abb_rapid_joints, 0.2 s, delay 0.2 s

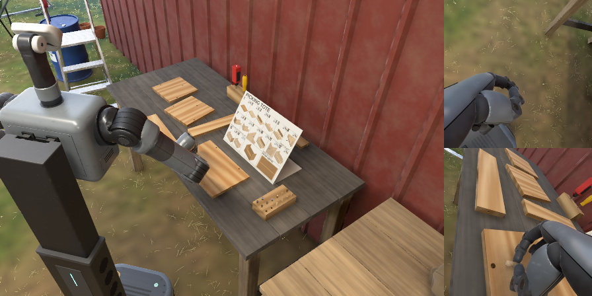R joints 15 40 -52 82 9 -35 50, 555 -217 825, 1 -1 -100, 99 17 1, 0, tips 17 36 107, 24 53 109, 6 45 65, -13 42 58. L joints -13 71 -41 116 41 -30 134, 387 273 881, 24 -81 -54, -22 -59 78, 0, tips 35 -78 94, 29 -109 121, 6 -41 65, -13 -37 60. Torso joints 838. Base. Camera -696 -720 2048, 73 19 -66, 24 -97 -1
T_ROB_R: MoveAbsJ [15.2,39.9,-51.6,82.0,9.2,-34.5,50.0], vmax, fine, tool0;
T_ROB_R: g_MoveTo 0.0;
T_ROB_R: Set_thumb [17.0,36.0,107.3];
T_ROB_R: Set_index [24.5,53.0,109.3];
T_ROB_R: Set_middle [5.6,44.6,64.9];
T_ROB_R: Set_ring [-13.4,42.0,58.2];
T_ROB_L: MoveAbsJ [-12.9,71.0,-41.1,116.0,41.4,-30.4,134.2], vmax, fine, tool0;
T_ROB_L: g_MoveTo 0.0;
T_ROB_L: Set_thumb [34.9,-77.6,93.9];
T_ROB_L: Set_index [29.4,-109.3,121.1];
T_ROB_L: Set_middle [5.6,-40.5,65.0];
T_ROB_L: Set_ring [-13.0,-37.4,59.7];
Set_torso [838.4];
Set_base [0.0,0.0,0.0];

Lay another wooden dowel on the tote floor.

T_ROB_R: MoveAbsJ [12.7,33.6,-45.5,79.0,-0.6,-43.6,63.2], vmax, fine, tool0;
T_ROB_R: Set_thumb [18.0,40.3,105.8];
T_ROB_R: Set_index [24.5,48.0,106.4];
T_ROB_R: Set_middle [5.6,44.7,64.8];
T_ROB_R: Set_ring [-13.2,41.3,58.8];
T_ROB_L: MoveAbsJ [-12.9,71.1,-41.0,116.1,41.5,-30.5,134.3], vmax, fine, tool0;
T_ROB_L: Set_thumb [35.2,-77.8,94.2];
T_ROB_L: Set_index [29.4,-109.5,121.0];
T_ROB_L: Set_middle [5.6,-40.5,65.5];
T_ROB_L: Set_ring [-13.3,-37.4,59.6];
Set_base [-0.3,0.0,0.0];
